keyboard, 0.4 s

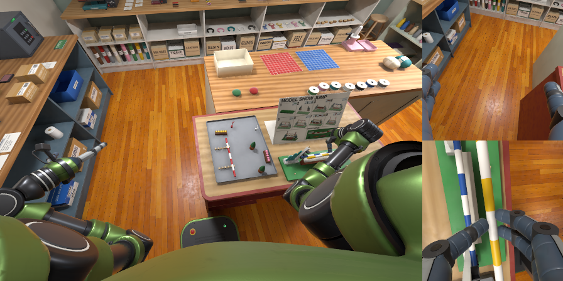R 612 725 361, 22 96 -19, 15 -23 -96, 7, tips 0 -13 145, 12 11 147, -12 12 146. L -456 495 252, -27 58 77, 95 0 33, 126, tips 0 75 145, 12 -74 147, -12 -74 147. Base. Camera 904, 0 86 51, 100 0 0

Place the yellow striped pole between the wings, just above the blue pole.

R> d11 f13 w7 e1 x7
